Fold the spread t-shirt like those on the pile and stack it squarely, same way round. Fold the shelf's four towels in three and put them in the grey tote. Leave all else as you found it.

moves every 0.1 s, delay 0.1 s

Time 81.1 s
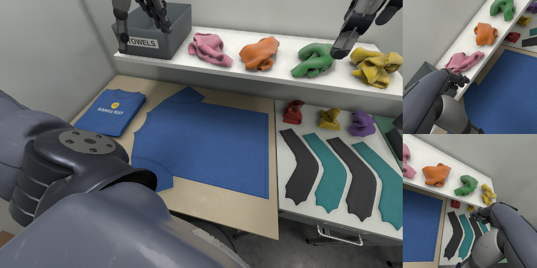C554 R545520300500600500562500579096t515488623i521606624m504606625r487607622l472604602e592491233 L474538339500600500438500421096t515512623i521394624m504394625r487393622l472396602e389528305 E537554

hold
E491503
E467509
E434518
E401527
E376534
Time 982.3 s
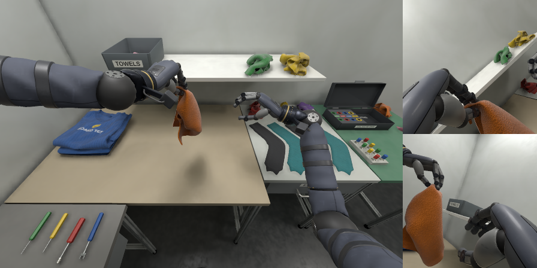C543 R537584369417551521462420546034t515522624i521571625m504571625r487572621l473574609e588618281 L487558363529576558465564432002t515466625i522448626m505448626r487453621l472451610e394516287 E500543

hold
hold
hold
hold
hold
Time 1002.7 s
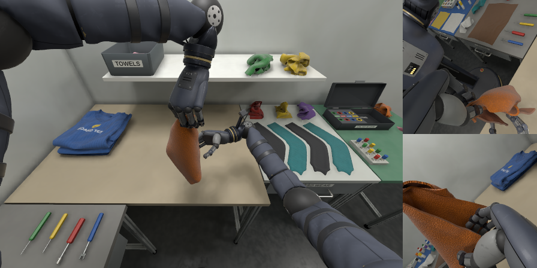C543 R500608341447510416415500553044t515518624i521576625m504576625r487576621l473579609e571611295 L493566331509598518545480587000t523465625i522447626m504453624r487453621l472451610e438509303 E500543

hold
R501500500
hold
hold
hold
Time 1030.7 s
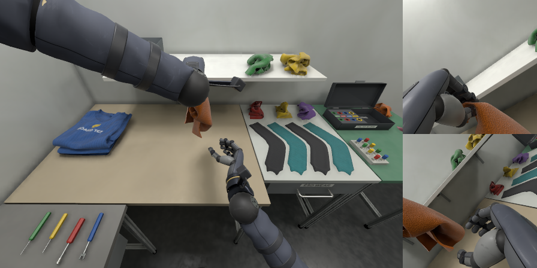C543 R515605346437510577577500564040t515519624i521575626m504575625r487575622l472577609e576637239 L499559373498576564502565424000t512463624i522448626m502446627r487453621l472451610e438497292 E500543

R477499520500508500500e480497535
R479501522e481496530
R481502523e482497523
R484502523e483497519
R487502520e486496515
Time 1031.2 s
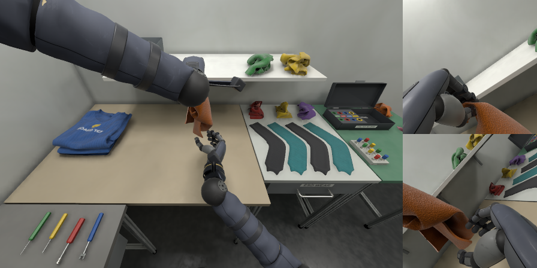C543 R505605357444510582582500557040t515519624i521575626m504575625r487575622l472577609e564636255 L499559373498576564502564424000t512463624i522448626m502446627r487453621l472451610e438497292 E500543

R491503515e491496511
R495502509
hold
hold
R500500500
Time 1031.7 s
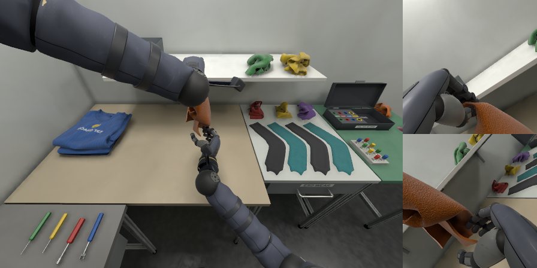C543 R500606364444510582582500557040t515519624i521575626m504575625r487575622l472577609e560635261 L499559373498576564502565424000t512463624i522448626m502446627r487453621l472451610e438497292 E500543

hold
hold
hold
hold
hold
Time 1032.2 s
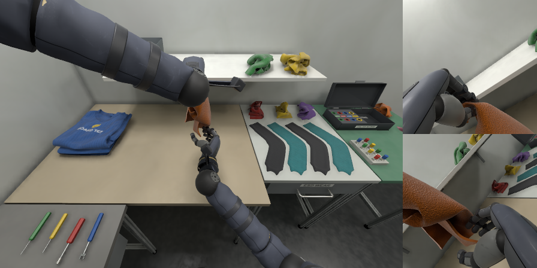C543 R500606364444510582582500557040t515519624i521575626m504575625r487575622l472577609e560635261 L499559373498576564502564424000t512463624i522448626m502446627r487453621l472451610e438497292 E500543

hold
hold
hold
hold
hold
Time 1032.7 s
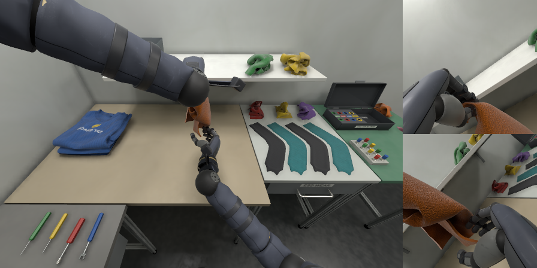C543 R500606364443510582582500557040t515519624i521575626m504575625r487575622l472577609e559635261 L499559373498576564502565424000t512463624i522448626m502446627r487453621l472451610e438497292 E500543

hold
hold
hold
hold
hold
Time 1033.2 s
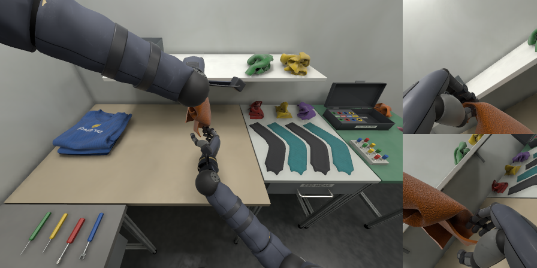C543 R500606364443510582582500557040t515519624i521575626m504575625r487575622l472577609e559635261 L499559373498576564502565424000t512463624i522448626m502446627r487453621l472451610e438497292 E500543

hold
Rt500504500i500495500m500496500r500496500l500497500
Rt500505500m500495500r500495500l500496500
Ri500495500m500495500r500495500l500496500
Rt500504500i500494500m500495500r500495500l500496500
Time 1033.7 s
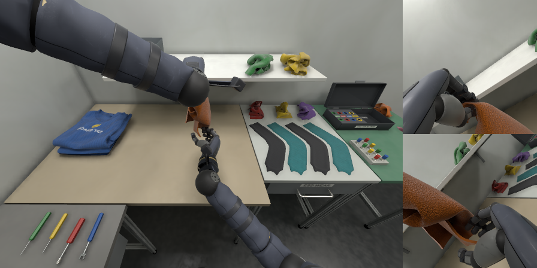C543 R500606364443510582582500557033t515523624i521570626m504571625r487571622l472574609e559635261 L499559373498576564502565424000t512463624i522448626m502446627r487453621l472451610e438497292 E500543

Rt500503500i500494500m500495500r500495500l500495500
Rt500503500i500494500m500495500r500495500l500495500
Rt500503500i500494500m500495500r500495500l500495500
Rt500504500i500494500m500495500r500495500l500494500
Rt500504500i500494500m500495500r500495500l500494500
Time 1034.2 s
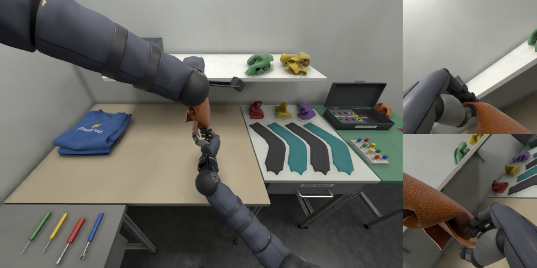C543 R500606364443510582582500557021t515527624i521562626m504564625r487564622l472567609e560635261 L499559373498576564502565424000t512463624i522448626m502446627r487453621l472451610e438497292 E500543

Rt500504500i500494500m500495500r500495500l500494500
Rt500504500i500494500m500495500r500495500l500494500
Rt500504500i500494500m500495500r500495500l500494500
Rt500504500i500493499m500495500r500495500l500494500
Rt500504500i500493499m500494500r500495500l501494500
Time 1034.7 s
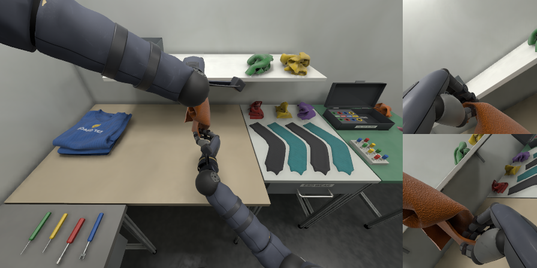C543 R500606364443510582582500557007t515533624i521553626m504556626r487556622l472558610e559635261 L499559373498576564502565424000t512463624i522448626m502446627r487453621l472451610e438497292 E500543

Rt500505500m500494500r500495500l501494500
Rt499505500i500496499m500494500r500495500l500494500
Rt499507499m500494499r500495500
Rt501516495i499492497m501495497
Rt503529488i498484493m501491495
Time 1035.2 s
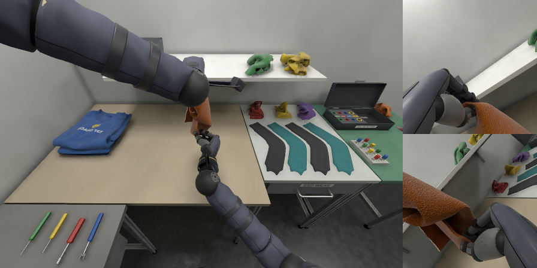C543 R500606364443510582582500557001t515534625i521550625m504551627r487549622l472549610e559635261 L499559373498576564502565424000t512463624i522448626m502446627r487453621l472451610e438497292 E500543

Rt504539481i497479489m501488493
hold
hold
hold
hold
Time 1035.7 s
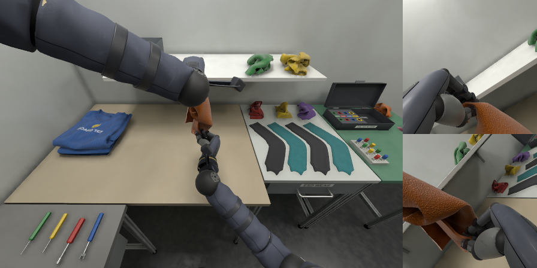C543 R500606364443510582582500557000t516539624i521550626m502547625r487547622l472549610e559635261 L499559373498576564502565424000t512463624i522448626m502446627r487453621l472451610e438497292 E500543

hold
hold
hold
hold
hold
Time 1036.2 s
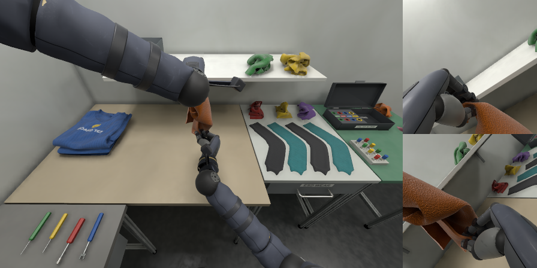C543 R500606364443510582582500557000t516539624i522550626m502547625r487547622l472549610e560635261 L499559373498576564502565424000t512463624i522448626m502446627r487453621l472451610e438497292 E500543

hold
hold
hold
R502499500500499498500 L497500500500501500500e492503502
R506499500501498495500 L494501499499504500500e482507503
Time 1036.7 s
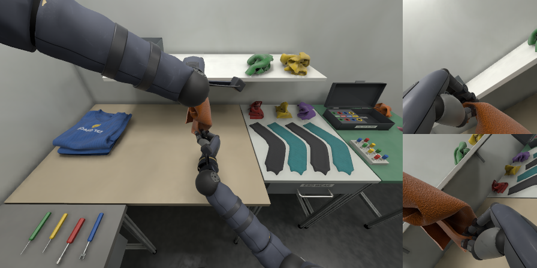C543 R500606364443510582582500557000t516539624i522550626m502547625r487547622l472549610e560635261 L499559373498576564502565424000t512463624i522448626m502446627r487453621l472451610e438497292 E500543

R510498500503496492500 L490503499499507500500e470511504
R512497500504494489500 L487504499498510500500e462515504
R516496501504493486500 L484505499498512500500e455518502
R518495501505493485500 L483505499498513500500e453522500
R519495501505492485500 L482505499498514500500e454523496
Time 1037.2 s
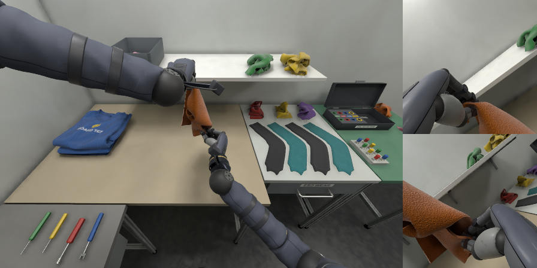C543 R507605364439517577575481564000t516539624i522550626m502547625r487547622l472549610e572633263 L493561373508578562489562423001t512463624i522448626m502446627r487453621l472451610e421504294 E500543

R518496501505492484500 L482505499498514501500e458520492
R519495501505492484500 L482505498498514501500e461520490
R519496501505492484500 L482506498498514500500e464522489
R518495501505492484500 L482505499498514500500e469518487
R518496501505492485500 L482505499498514500500
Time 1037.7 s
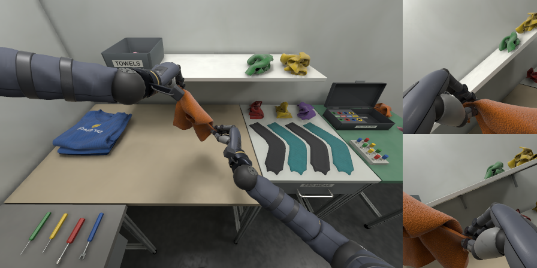C543 R517603364434530569555455571000t516540624i522551626m502547624r487547622l472549610e593624266 L484564372523581555468559426001t513463624i522448626m502447627r487453621l472451610e399515290 E500543

R518497501505493486500 L483503499498512500500
R516499501504494488500 L484501500498510500500
R513500501502496490500 L486499501499507501500
R510501501501498493500 L490499501500505501500
L492497503
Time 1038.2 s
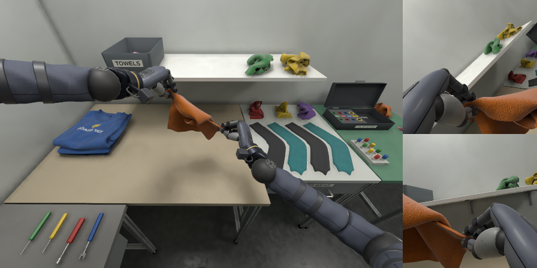C543 R523601365434540564534440572000t517541624i522551626m502547624r487547622l472549610e608613267 L478567371532583546453556432000t514463625i523448626m503448626r487453621l472451610e390519285 E500543

R504502500500500499500
Rt503532483
hold
hold
hold
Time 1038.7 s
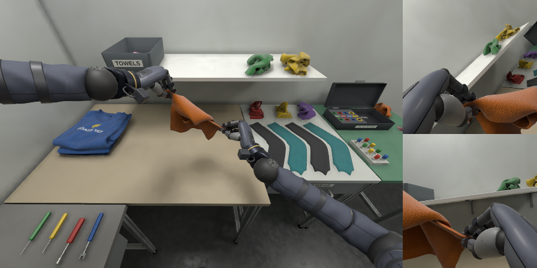C543 R524601364434540564533439572000t517541624i522551626m502547624r487547622l472549610e609612267 L477567371533583545452556433000t514463625i523448626m503448626r487453621l472451610e390519284 E500543

hold
hold
hold
hold
hold
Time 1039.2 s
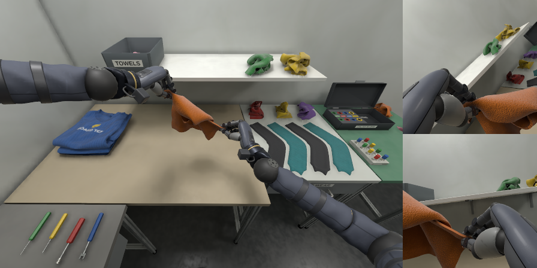C543 R524601364434540564533439572000t517541624i522552626m502547624r487547622l472549610e610612267 L477567371533583545452556433000t514463625i523448626m503448626r487453621l472451610e390519284 E500543

hold
hold
hold
hold
R500496501 L500499501
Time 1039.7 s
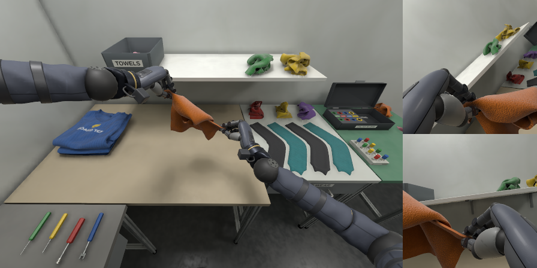C543 R524601364434540564533439572000t517541624i522552626m502547624r487547622l472549610e610612267 L477567371533583545452556433000t514463625i523448626m503448626r487453621l472451610e390519284 E500543

R497492501 L503502500
R498494500
L501500500500500500500
hold
R500499500
